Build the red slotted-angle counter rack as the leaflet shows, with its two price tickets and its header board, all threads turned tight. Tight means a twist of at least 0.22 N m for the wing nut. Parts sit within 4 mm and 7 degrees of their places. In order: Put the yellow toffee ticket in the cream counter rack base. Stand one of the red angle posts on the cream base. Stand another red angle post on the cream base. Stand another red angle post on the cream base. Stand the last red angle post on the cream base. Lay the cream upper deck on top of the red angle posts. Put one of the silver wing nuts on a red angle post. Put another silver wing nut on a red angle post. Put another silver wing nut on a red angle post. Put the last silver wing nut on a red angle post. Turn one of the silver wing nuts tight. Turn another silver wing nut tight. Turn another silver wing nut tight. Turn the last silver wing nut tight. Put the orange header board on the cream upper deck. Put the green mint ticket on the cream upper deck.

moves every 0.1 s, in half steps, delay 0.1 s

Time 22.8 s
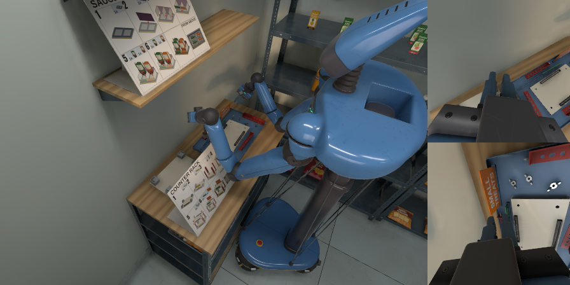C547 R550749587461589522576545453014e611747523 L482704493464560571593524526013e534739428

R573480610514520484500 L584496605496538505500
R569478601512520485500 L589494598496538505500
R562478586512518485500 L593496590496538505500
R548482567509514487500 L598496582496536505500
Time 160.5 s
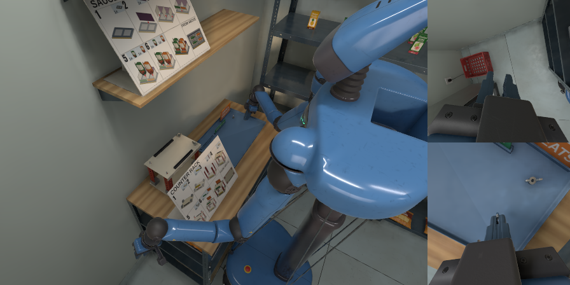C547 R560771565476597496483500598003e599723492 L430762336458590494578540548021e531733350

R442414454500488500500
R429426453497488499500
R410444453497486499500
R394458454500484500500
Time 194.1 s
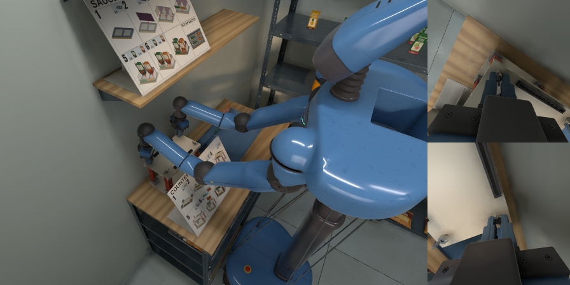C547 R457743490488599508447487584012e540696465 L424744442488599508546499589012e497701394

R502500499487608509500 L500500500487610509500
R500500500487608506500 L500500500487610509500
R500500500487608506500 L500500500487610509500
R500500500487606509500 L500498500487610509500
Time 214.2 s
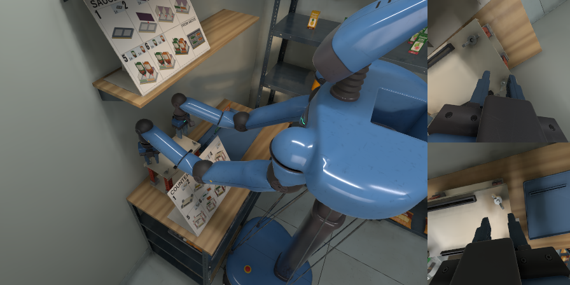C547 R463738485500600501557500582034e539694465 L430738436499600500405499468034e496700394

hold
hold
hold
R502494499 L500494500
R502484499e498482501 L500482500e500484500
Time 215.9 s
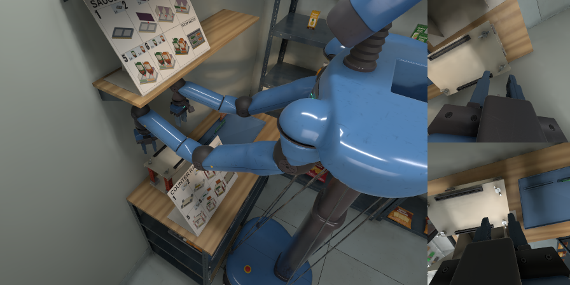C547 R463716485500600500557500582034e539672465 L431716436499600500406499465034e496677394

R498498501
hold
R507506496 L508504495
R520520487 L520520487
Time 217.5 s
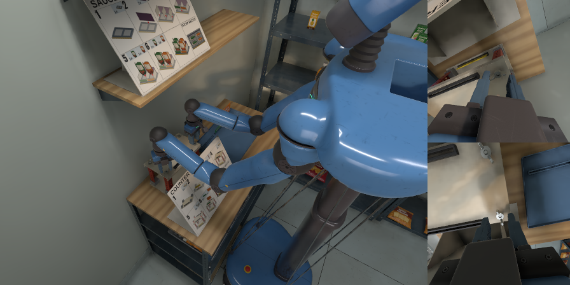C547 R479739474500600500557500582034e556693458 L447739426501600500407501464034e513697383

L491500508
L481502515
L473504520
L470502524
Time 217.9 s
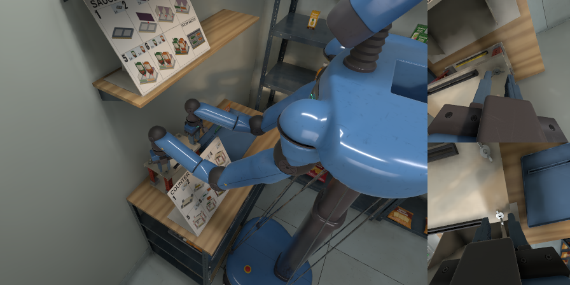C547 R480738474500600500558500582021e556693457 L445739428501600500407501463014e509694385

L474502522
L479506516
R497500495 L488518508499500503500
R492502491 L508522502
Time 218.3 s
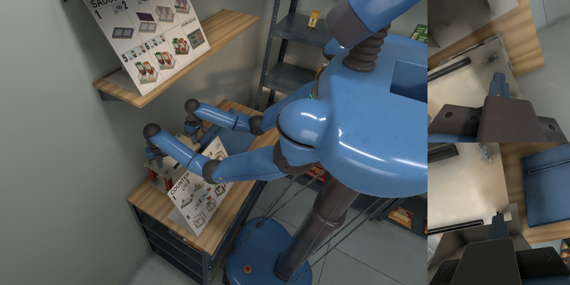C547 R479739474501600500558500582000e556693457 L439740432501600500407501463000e505690388

R490502488 L539514501
R489502486 L556506502
R490502488 L558502505
R493508493 L547500496
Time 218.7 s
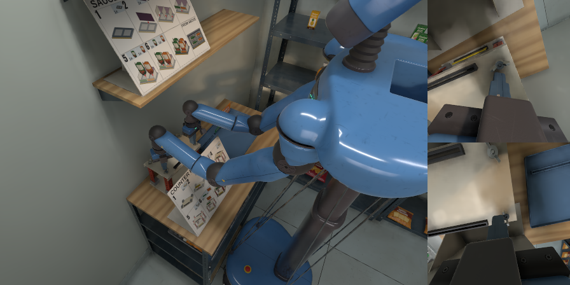C547 R477739471501600500558500582000e554691456 L447743433500600500407499463000e513696386

R495520496 L527500471
R491522504 L513500451
R475514521 L515500443
R478504533 L508500450
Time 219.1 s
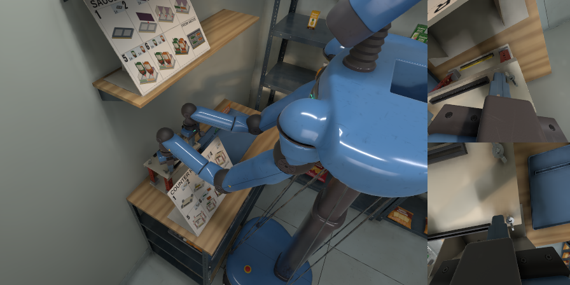C547 R474744473501600500558500582000e552689457 L454743425499600500407499463000e518701380

R507500536 L478500469
R529500538 L454500484
R539502539 L449498490
R541502523500500500500 L454498503500500500500
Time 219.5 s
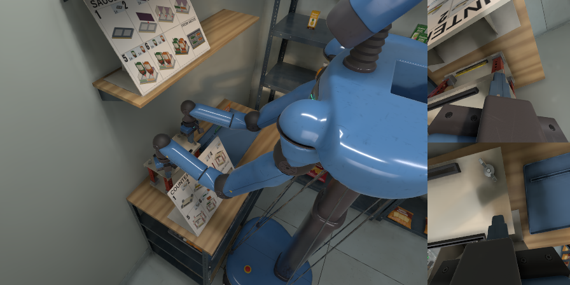C547 R476743480500600500558500582000e554690461 L448744420500600500407500463000e514699379

R538500489 L475498531
R540500467 L486498549
R546500461 L486498556
R534500461 L495498548
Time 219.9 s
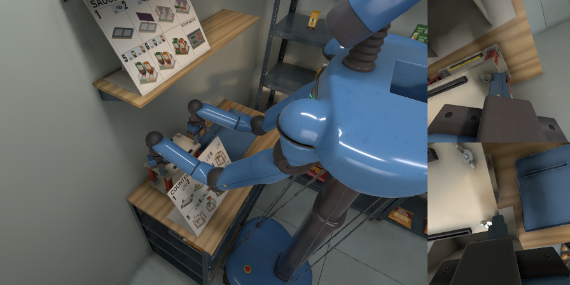C547 R485744477500600500558500582000e563698458 L442744427500600500407500463000e508693385

R498498463 L523498528
R472500464 L546500516
R461500461 L553500511
R460498476 L546500497
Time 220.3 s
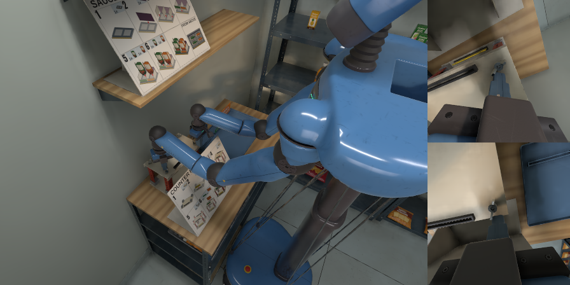C547 R484744470500600500558500582000e560696455 L447743433500600500407500464000e513696386

R463498509 L525500469
R461498535 L515500450
R457500540 L515502443
R466498536 L506502451
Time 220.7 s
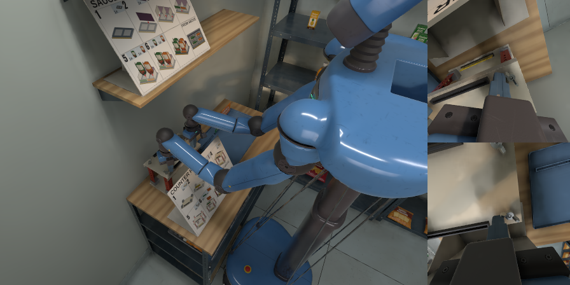C547 R474744473501600500558500582000e552689458 L454743425500600500407500463000e518701380

R501498535 L477500472
R529500538 L456500483
R539500539 L449500488
R541500526 L456498502
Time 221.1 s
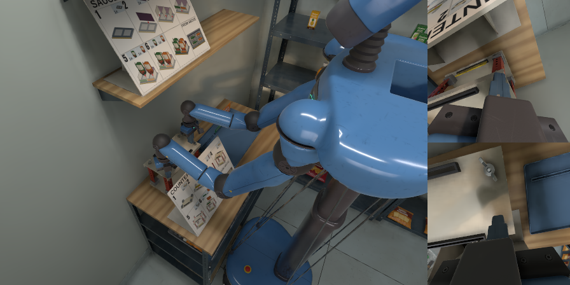C547 R477744481500600500558500582000e555691461 L446744420500600500407500463000e514699379

R538500489 L476498532
R532502472 L491498541
R518502479 L496498524
L500498507
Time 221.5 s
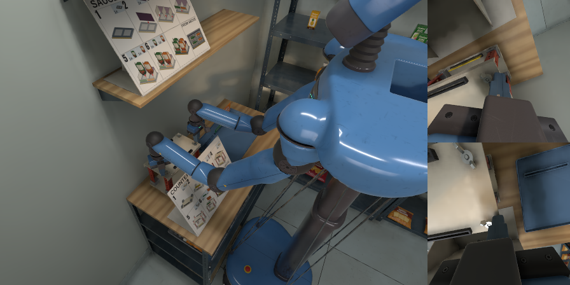C547 R483744479500600500558500582000e560696459 L443744425501600499407500463000e510695383

R501498497
hold
R508498495 L498498511
R529498482 L489498531
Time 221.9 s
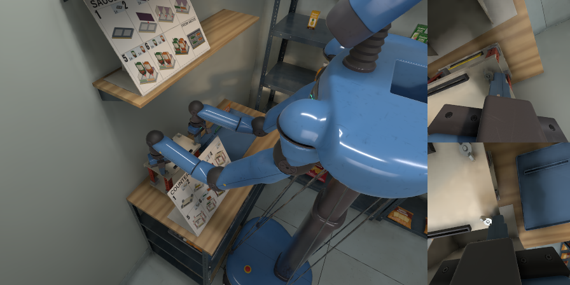C547 R484744478500600500558500582000e561696458 L443744426500600500407500463000e510695384

R528500470 L494500539
R499500465 L523500528
R472500461 L546500516
R462500460 L553500509
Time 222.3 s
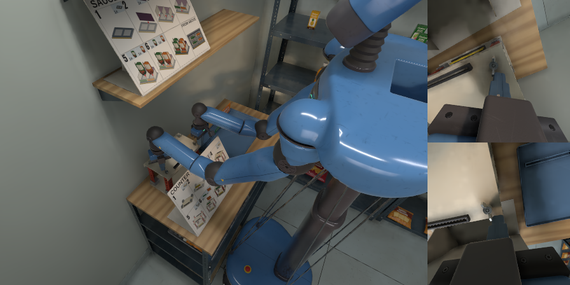C547 R486744472500600500558500582000e562698455 L445744432500600500407500463000e511695387

R460498476 L544500495
R462498511 L525500469
R461498535 L515500450
R457500540 L516500444
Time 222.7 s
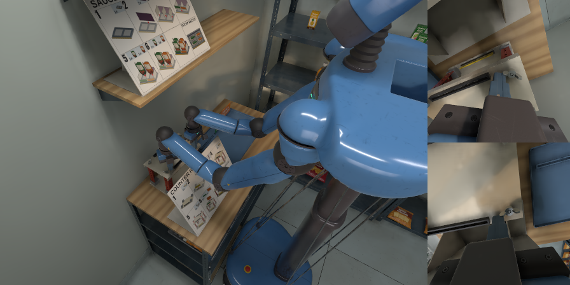C547 R477744471501600500558500582000e554691456 L453744428500600500407500464000e517700382

R469498537 L506502453
R504498536 L477500472
R529500538 L456500483
R539500539 L447500489
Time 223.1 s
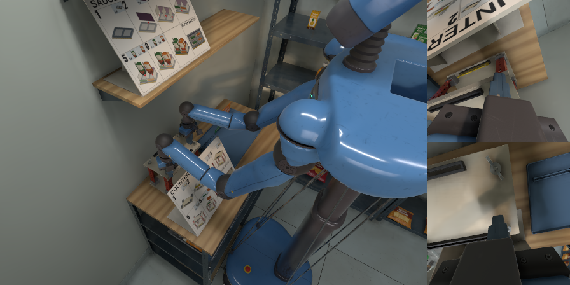C547 R475744478500600499558500582000e553689460 L449744421500600500407500464000e516701379

R541502526 L456498502
R540502491 L475498531
R542500468 L488498551
R546500461 L486498556
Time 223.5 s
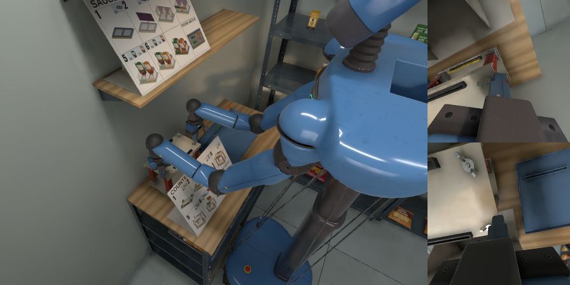C547 R482744479500600500558500582000e561696459 L443744424501600500407500463000e510695383

R533500462 L495498548
R499500465 L523498528
R472500464 L546500516
R461500458 L551500510
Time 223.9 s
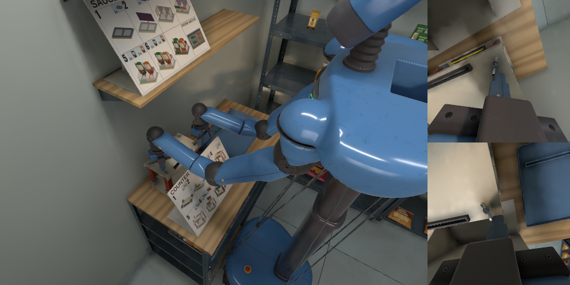C547 R485744471500600500558500582000e562698455 L446744433500600500407500463000e511695387

R462498474 L544500495
R462498511 L525500469
R460498533 L515502450
R459498536 L514500448
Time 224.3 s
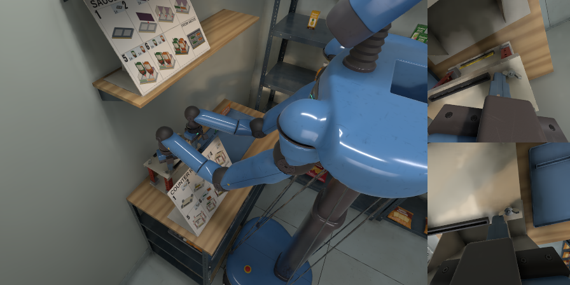C547 R478744470501600500558500582000e555691456 L452744429500600500407500464000e517700382

R469498530 L512500459
R493500519 L497500481
R507492510 L491494494
R504476502 L497478499
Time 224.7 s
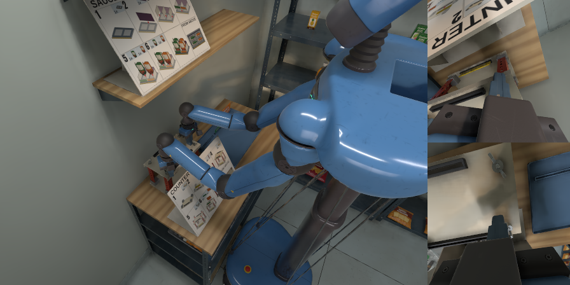C547 R473744475500600500558500582000e551688459 L453744422500600500407500463000e518702379

R512470497501500502523 L494468509500500500523
R537478495 L472476523
R546490497 L467488526
R526496500 L481496515
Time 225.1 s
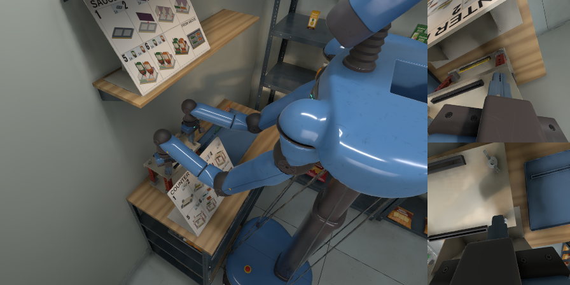C547 R478739475499600500558500582000e557693458 L449739425500600500407500463015e513698383

R507500500
hold
hold
L500498500
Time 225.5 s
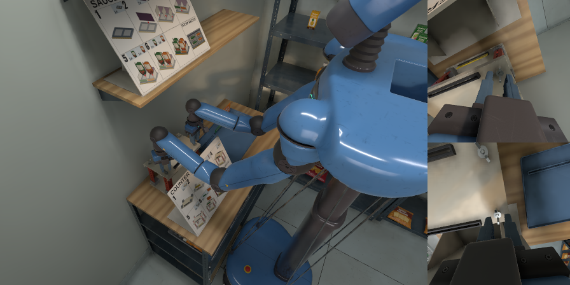C547 R480739475500600500558500582023e557694458 L448739427500600500407500463023e513697383

hold
hold
hold
R497506499500464500500 L499512498498478501500
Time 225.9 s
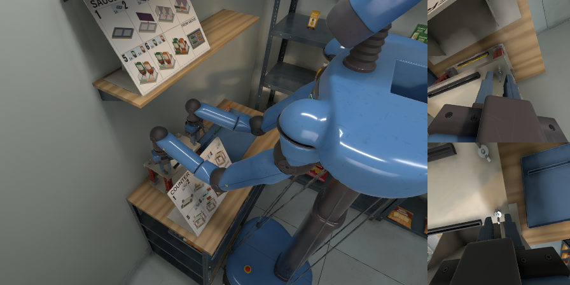C547 R480739475500600500558500582023e557693458 L448739427500600500407500463023e513697383

R494510502500426500500 L498522497498460501500
R496506500500406500500 L500524496500470500500
R500502500500398500500 L499520498501496502489
R500500500500396500500 L500512500500538500500
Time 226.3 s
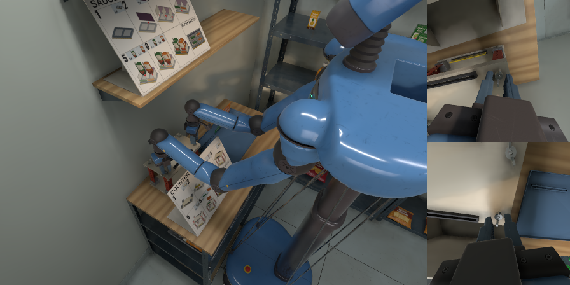C547 R479740475500600500496500600023e557693458 L447744426500600500415500447023e513698383

R500500500500396500500 L502502499500574500500
R500500500500394500500 L502498499500598500500
R502500499500394500500 L500500500500608500500
R502498499500394500500 L503500501500612500500
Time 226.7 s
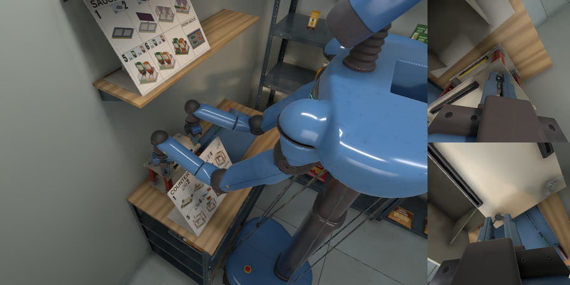C547 R479741475500600500425500567023e556693458 L447744426500600500401500512012e513698383

R502498499500394500500 L503500501500614500500
R500498500500394500500 L503500501499614498500
R500500500500394500500 L500500500499612498500
R500500500498394501500 L500500500500612500500
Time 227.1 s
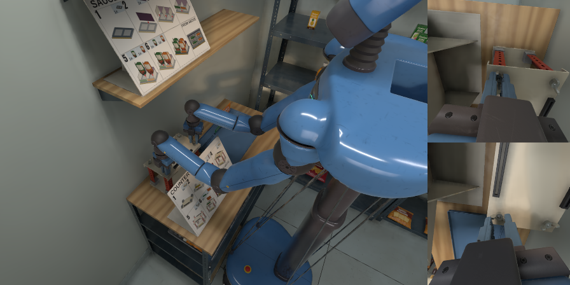C547 R479740475501600500400500492023e556693458 L447744426500600500445500583012e513698383

R500500500498394501500 L500500500500614500500
R500500500501396502500 L500500500500614500500
R500500500501402502500 L500500500500614500500
R502502499500438500500 L502500499500612500500
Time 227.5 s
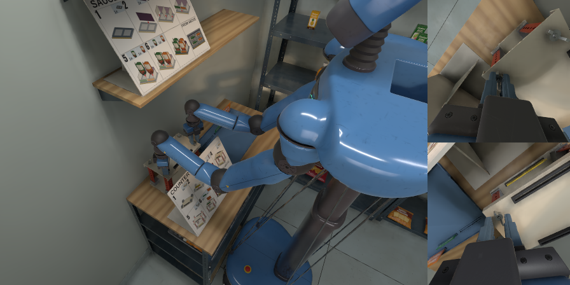C547 R479741475500600500435500424023e557693458 L447744426499600500527500596012e514698383

R500506500 L502500499499612498500
R500514500 L500500500497614499500
R500518500500506500489 L500500500500614500500
R502512499500540500500 L500500500500614500500
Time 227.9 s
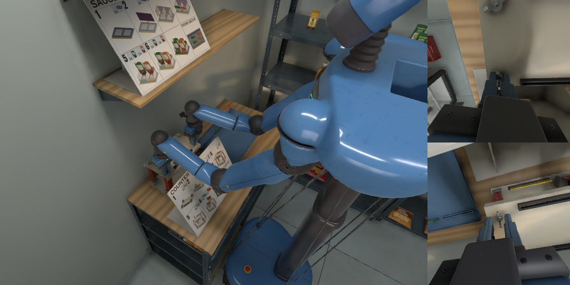C547 R479743475500600500441500419023e557693458 L447744426500600500590500543012e513698383

R502502499500578500500 L499500498500612500500
R500500500500600500500 L500500500500612500500
R500500500500610500500 L499500498500614500500
R501500502502614499500 L499500498500612500500
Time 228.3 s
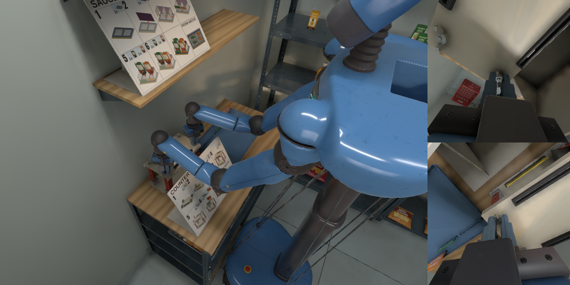C547 R479744475500600499406500466012e557693458 L448744426500600500595500470013e513698383

R501500502501616497500 L499500498498606501500
R500500500500616500500 L499500498498594501500
R500500500500616500500 L498500501500584500500
R502500499500616500500 L498500501500578500497
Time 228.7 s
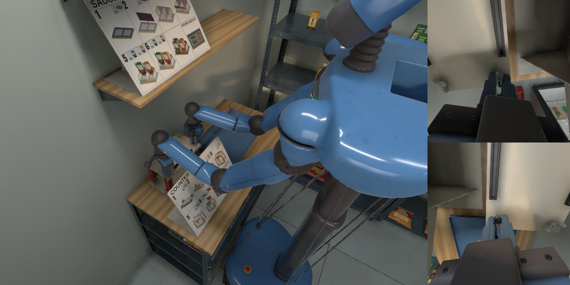C547 R479744475500600500420500560012e557693458 L448744426500600500543500410014e513698383

R500500500499616498500 L498500501500578500500
R500500500499614498500 L498500501500578500500
R500500500500614500500 L498500501500574500500
R500500500500616500500 L498500501501548502500
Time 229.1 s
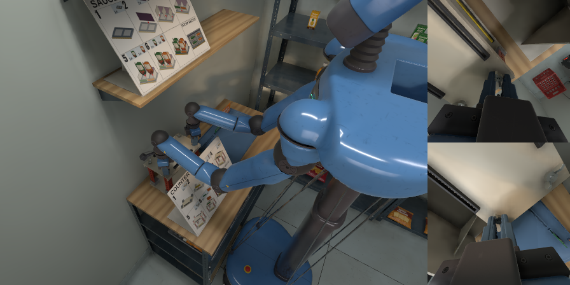C547 R479744475500600500494500600012e557693458 L448744426500600499490499401016e513698383

R500500500500616500500 L498500501501520502505
R500500500500616500500 L498500501500508500500
R500500500500616500500
R501500502499616498500
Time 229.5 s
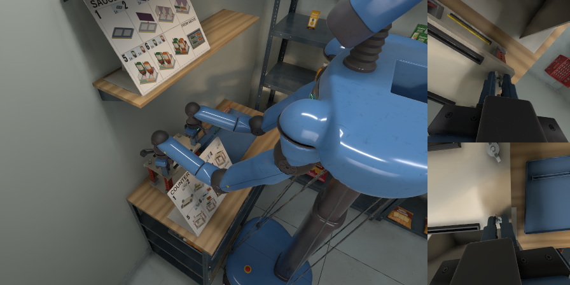C547 R479744475500600500565500576012e557693458 L448744426500600500483500401016e513698383

R501500502499616498500
R499500503500616500500
R499500503502616499500
R499500503502616499500
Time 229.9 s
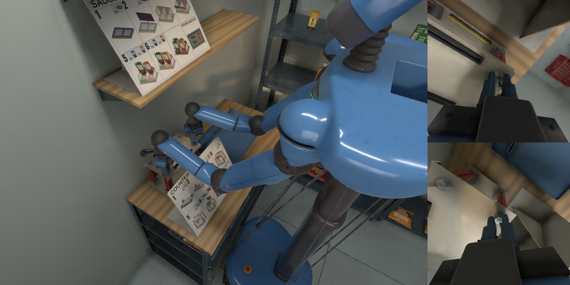C547 R479744474500600500599500488014e557693458 L448744426500600500483500401016e513698383

R501500502500616500500
R501500502500618500500
R501500502500618500497
R501500502500618500500
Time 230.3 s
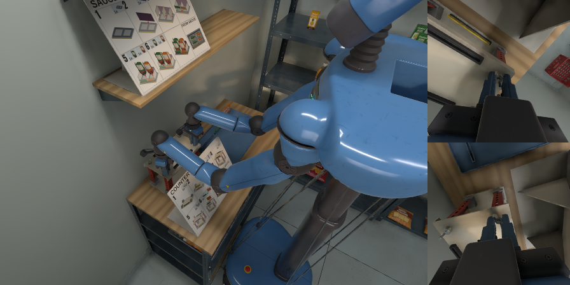C547 R479744474500600500564500423015e557693458 L448744426500600500483500401016e513698383

R501500502500612500500
R501500502499572498505
hold
hold
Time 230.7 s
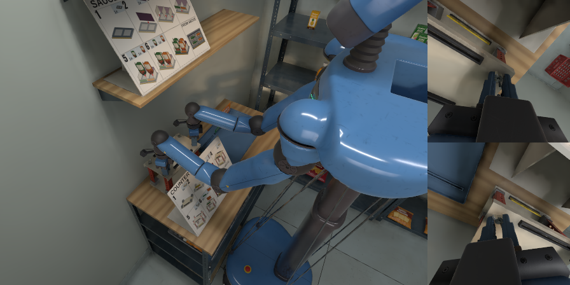C547 R479744475500600499508499400016e557693458 L448744426500600500483500402016e513698383

hold
hold
hold
R501492502500466500510
R501482502500424500507
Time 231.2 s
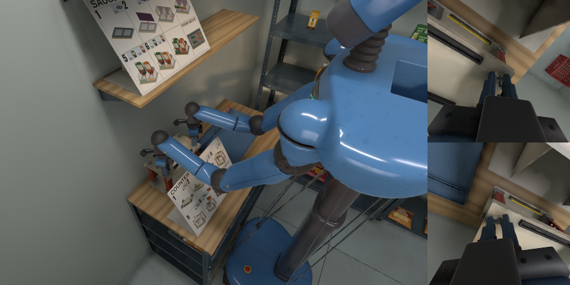C547 R479743475500600499527499404011e557693458 L448744426500600499483499402016e513698383

R500480500501402502500
R500486500501392502500
R500496500500388500500
R498498501500386500500
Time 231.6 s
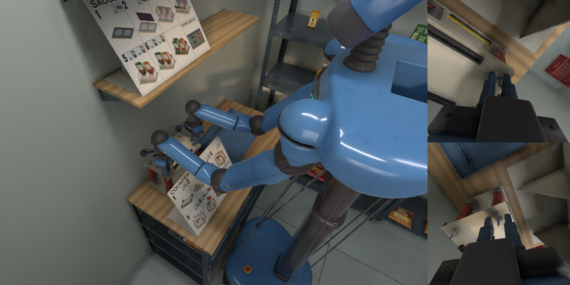C547 R479741475500600500589500454023e557693458 L448744426500600500483500402016e513698383

R498500501500384500500
R500500500500384500500
R499500498500386500500
R499500498500386500500
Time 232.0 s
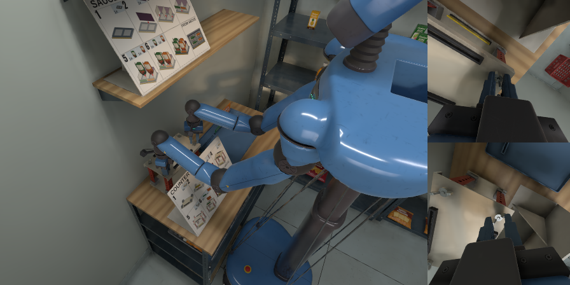C547 R479741475500600500596500529023e557693458 L448744426500600500483500402016e513698383

R498500501500386500500
R500500500500384500500
R500500500500384500500
R500500500500384500500
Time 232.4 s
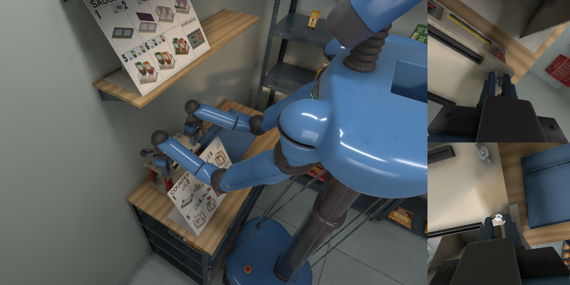C547 R479741475500600500539500592023e557693458 L448744426500600500483500402015e513698383

R498500501500386500500
R498502501500394500500
R500514500500434500500
R500524500500482500489
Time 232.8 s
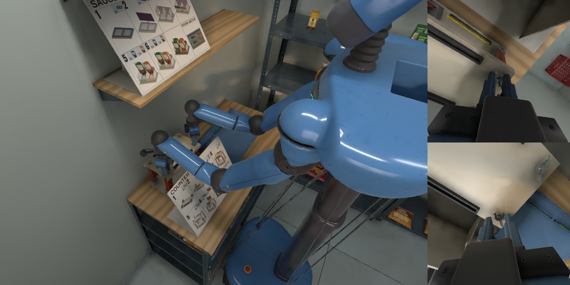C547 R479742475500600500469500595023e557693458 L448744426500600500483500402015e513698383

R500518500500532500500
R500504500500572500500
R502500499500594500500
R502500499500602500500
